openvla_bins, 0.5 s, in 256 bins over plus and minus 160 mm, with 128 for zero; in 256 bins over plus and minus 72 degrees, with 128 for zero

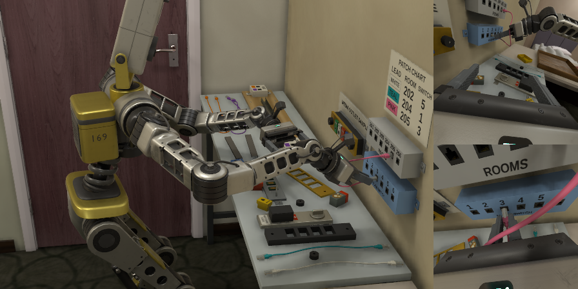R 408 94 1608, 83 36 41, 26 41 -88, 12. L 241 15 1813, 44 51 -74, -89 19 -40, 110. Base. Camera 939, 0 -91 -42

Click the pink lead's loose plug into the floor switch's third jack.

129 130 122 128 128 128 0 128 128 128 128 128 128 255 128 128 128
